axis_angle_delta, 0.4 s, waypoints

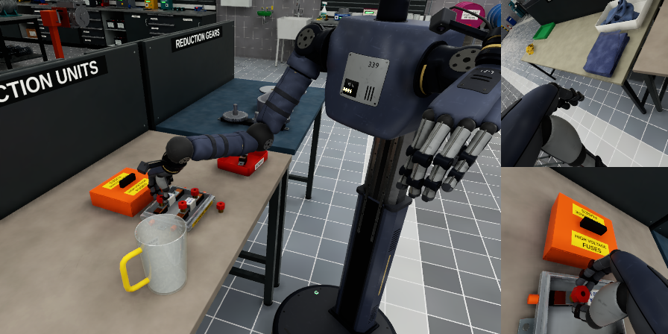R 567 -329 62, 0 0 -100, 16 -99 0, 22, tips 14 27 124, 24 65 126, 6 64 125, -10 41 57, -22 41 52. L 439 370 446, 0 0 -100, -100 0 0, 96, tips 15 12 123, 21 -106 124, 4 -106 125, -13 -107 122, -28 -104 102. Base. Camera 864 549 659, -51 -71 -48, -82 58 2

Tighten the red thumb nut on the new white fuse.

right position: 0.1 0.0 0.1; rotation: -0.84 -0.39 0.37 0.1; gripper: 3.1; thumb: 0.0 -0.3 0.0; index: 0.0 0.4 0.0; middle: 0.0 0.5 0.0; ring: 0.0 0.0 0.1; little: 0.1 -0.1 0.2
left position: 0.0 0.0 0.0
base: 0.0 0.0 0.0
